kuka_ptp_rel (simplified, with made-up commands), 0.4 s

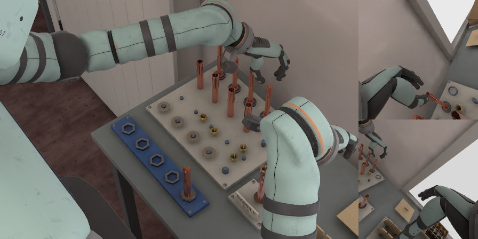R joints 31 13 -18 121 62 -142 86, 449 -131 269, 0 0 -100, 100 0 0, 81, tips 13 -10 103, 18 89 104, 3 90 105. L joints 41 23 -26 67 55 -60 19, 613 145 134, 8 -11 -99, -92 38 -12, 22, tips 13 -23 104, 20 -57 105, 6 -57 105. Torso joints 377. Base. Camera 2 -404 998, 35 52 -78, 79 -61 -4

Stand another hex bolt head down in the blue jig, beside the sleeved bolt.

R: PTP_REL {A1 0.05, A2 0.07, A3 0.00, A4 -0.13, A5 -0.04, A6 0.18, A7 -0.09}
L: PTP_REL {A1 0.25, A2 -0.33, A3 -0.19, A4 -1.14, A5 -0.08, A6 0.81, A7 -0.79}
L: GRIP(23.9)
